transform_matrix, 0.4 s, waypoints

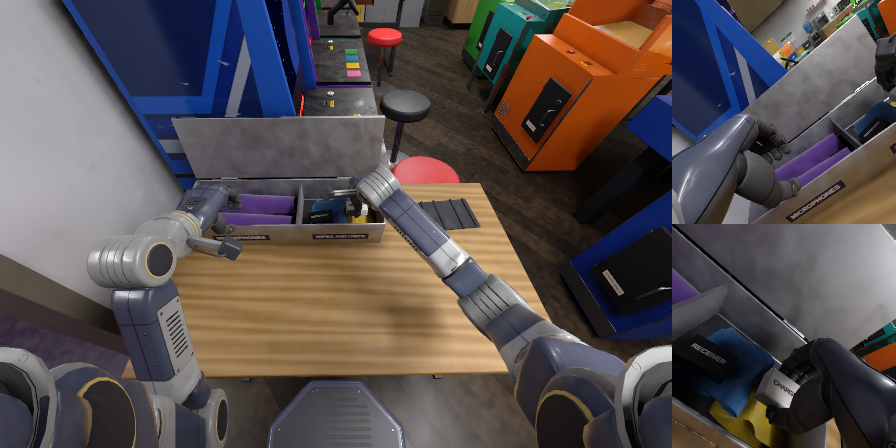R 607 -57 86, 9 1 -100, 99 10 9, 35, tips 16 19 124, 21 70 126, 3 69 125, -12 70 122, -28 67 110. L 458 219 223, 42 -4 -91, -90 7 -42, 32, tips 15 -23 125, 21 -71 125, 4 -70 125, -12 -70 122, -27 -73 109. Base. Head 0 52. Camera 109 0 643, 61 0 -79, 0 -100 0
right matrix: -0.097 0.992 0.087 0.607 0.995 0.096 0.009 -0.057 0.000 0.087 -0.996 0.086; gripper: 0.035; thumb: 0.016 0.019 0.124; index: 0.021 0.070 0.126; middle: 0.003 0.069 0.125; ring: -0.012 0.070 0.122; little: -0.028 0.067 0.110
left matrix: -0.084 -0.902 0.423 0.458 -0.996 0.075 -0.037 0.219 0.002 -0.425 -0.905 0.223; gripper: 0.032; thumb: 0.015 -0.023 0.125; index: 0.021 -0.071 0.125; middle: 0.004 -0.070 0.125; ring: -0.012 -0.070 0.122; little: -0.027 -0.073 0.109
base: 0.000 0.000 0.000
head: -0.001 0.908

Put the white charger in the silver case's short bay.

right matrix: -0.097 0.992 0.086 0.607 0.995 0.097 0.008 -0.058 0.000 0.087 -0.996 0.081; gripper: 0.021; thumb: 0.016 0.034 0.122; index: 0.021 0.063 0.124; middle: 0.003 0.064 0.123; ring: -0.012 0.068 0.122
left matrix: -0.084 -0.902 0.423 0.458 -0.996 0.075 -0.038 0.219 0.002 -0.425 -0.905 0.223
